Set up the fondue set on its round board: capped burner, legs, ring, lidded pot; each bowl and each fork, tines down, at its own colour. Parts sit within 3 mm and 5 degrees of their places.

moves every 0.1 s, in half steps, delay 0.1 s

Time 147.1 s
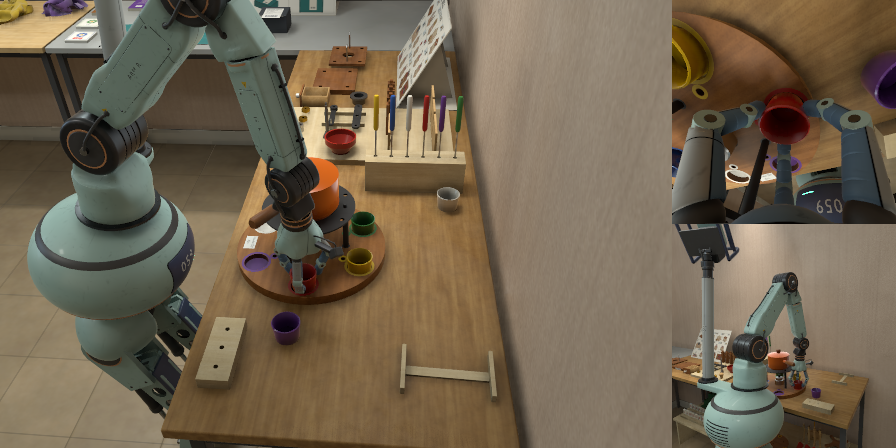C538 R474706473500600508409504458047t500468646i528516646m473515646e446562477

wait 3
Rt500511496i486491494m512492495
Rt500504499i495497499m504497499
Rt500499500i501501500m499501500
R500502500t500497500i503502500m498502500
Rt500495500i504502500m496502500
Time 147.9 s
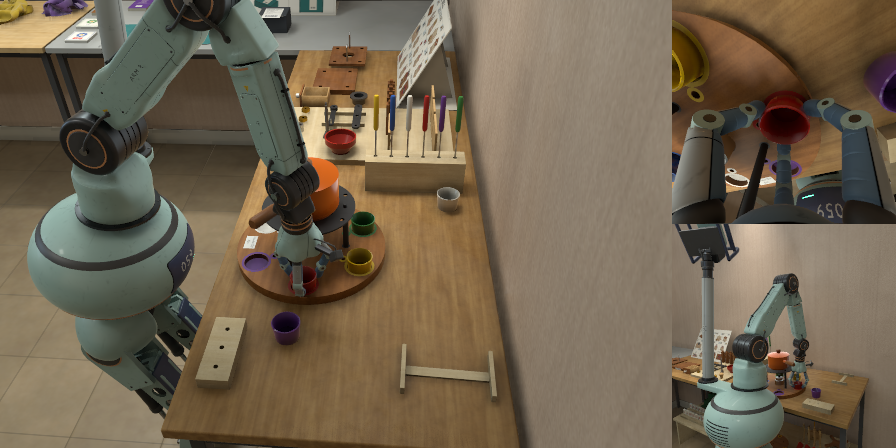C538 R474708473500600508409504458050t500467646i529517646m472516646e448563477

Rt500494500i505503500m494503500
Ri503502500
hold
R500498500t500496500i503502500m496502500
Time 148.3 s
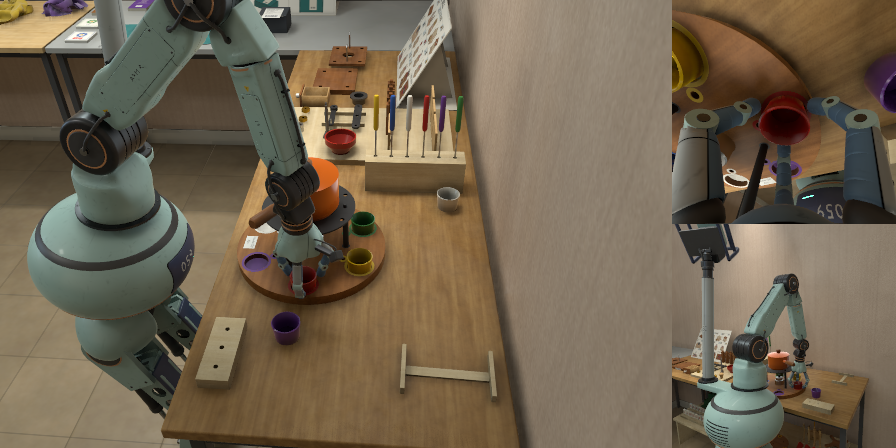C538 R474708473500600508409504458062t500461646i534520646m466519646e448563477

R498496499t500497501m497502501
R500490497
R500480493
R500470490
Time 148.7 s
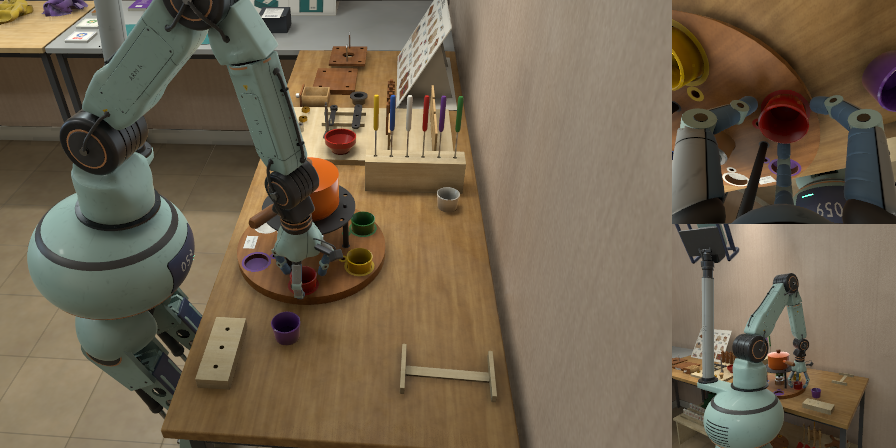C538 R474707473500600508409504458068t500458647i536521646m463521647e447562477

R497462480500498500500
R498460472499494502500
R499470460496486502500
R500482451492478501500
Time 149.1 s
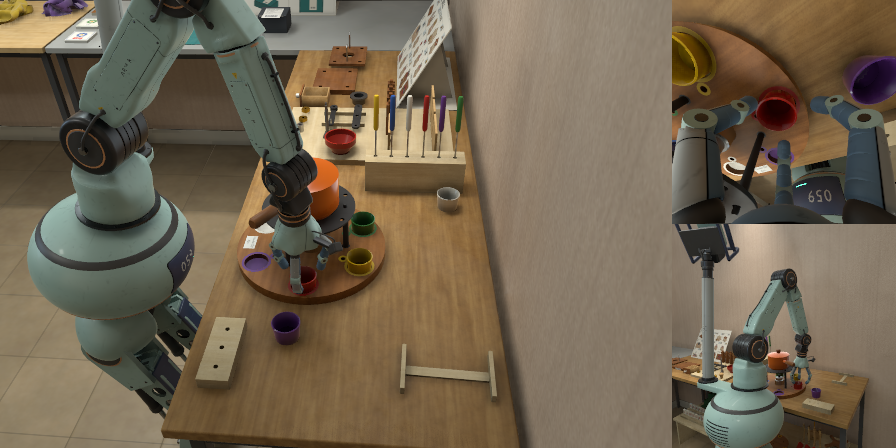C538 R473699469500600508410504456069t500458647i536521646m463521647e441558477

R496486448489470502500
R487486446489468505500
R480488446489468505500
R477492447489468505500t500496500i503502501m497502500
